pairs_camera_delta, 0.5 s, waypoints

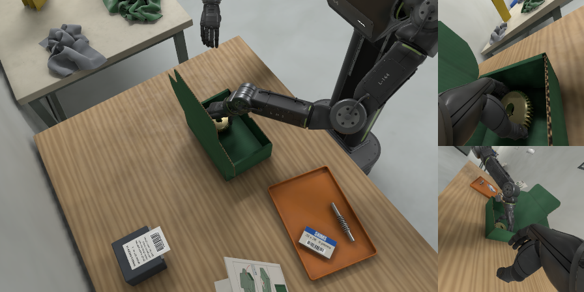R -11 -365 1263, 4 61 79, -7 79 -61, 46, tips 12 10 105, 17 69 105, 3 68 105, -11 69 102, -23 71 91. L 3 -91 1270, 6 49 87, 95 25 -21, 68, tips 12 -2 105, 18 -82 105, 3 -83 105, -11 -79 102, -23 -77 91. Base. Camera 1872, -6 -49 -87

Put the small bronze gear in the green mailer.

R: position x=+0 y=+0 z=+0 grip=+1 thumb thumb_x=+0 thumb_y=+0 thumb_z=+0 index index_x=+0 index_y=+0 index_z=+0 middle middle_x=+0 middle_y=+1 middle_z=+0 ring ring_x=+0 ring_y=+0 ring_z=+0 little little_x=+0 little_y=+0 little_z=+0 | L: position x=+1 y=+6 z=+12 rotation rx=-0.1 ry=-0.2 rz=+0.1 grip=-15 thumb thumb_x=+2 thumb_y=-44 thumb_z=-10 index index_x=-1 index_y=+26 index_z=+0 middle middle_x=+1 middle_y=+15 middle_z=+0 ring ring_x=+1 ring_y=+6 ring_z=+0 little little_x=+0 little_y=-2 little_z=-1 | base forward=+0 left=+0 turn_left=+0.0
